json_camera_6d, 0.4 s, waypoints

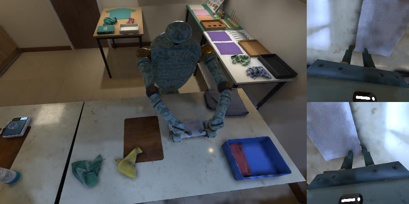R 150 260 1009, -2 50 86, 10 86 -50, 30. L 387 232 1022, -1 50 87, -9 -86 50, 30. Base. Camera 981, -1 -61 -79
{"right": {"position": [0.150, 0.260, 1.009], "rotation": [0.995, -0.077, 0.064, 0.099, 0.861, -0.500], "gripper": 0.030}, "left": {"position": [0.387, 0.232, 1.022], "rotation": [-0.996, 0.075, -0.051, -0.091, -0.863, 0.496], "gripper": 0.030}, "base": [0.000, 0.000, 0.000]}

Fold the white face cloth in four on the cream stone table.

{"right": {"position": [0.149, 0.255, 1.001], "rotation": [0.995, -0.077, 0.065, 0.099, 0.860, -0.501], "gripper": 0.030}, "left": {"position": [0.386, 0.227, 1.014], "rotation": [-0.996, 0.077, -0.051, -0.092, -0.863, 0.497], "gripper": 0.030}, "base": [0.000, 0.000, 0.000]}
